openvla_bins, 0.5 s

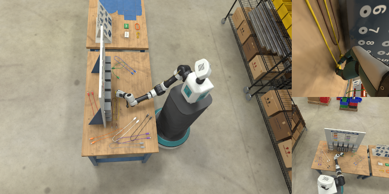R -276 -41 2191, -9 -29 95, -99 -6 -11, 3, tips 15 33 124, 16 58 125, 6 44 67, -10 40 60, -21 41 54. Base. Camera 1968, 12 -45 -88

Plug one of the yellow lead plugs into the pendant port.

135 108 87 130 128 128 1 129 137 124 129 119 124 128 129 125 127 129 125 128 129 126 128 128 128
